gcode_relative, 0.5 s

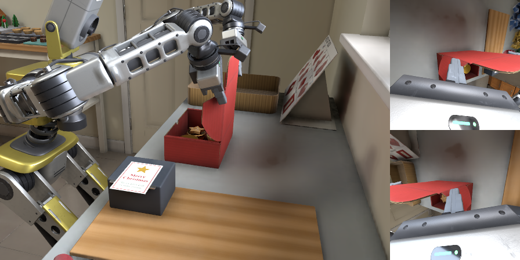R 549 -91 207, 20 50 -84, 26 -86 -44, 0. L 536 173 208, 25 -48 -84, -18 -88 44, 0. Base. Camera 731 -891 480, -27 87 -40, 95 31 2

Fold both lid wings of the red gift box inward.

T1 G91 G1 X-17.5 Y13.8 Z-1.5 A3.8 B4.8 C-7.7 S0.0
T2 G91 G1 X-15.8 Y-15.4 Z-2.1 A-4.2 B4.5 C7.9 S0.0
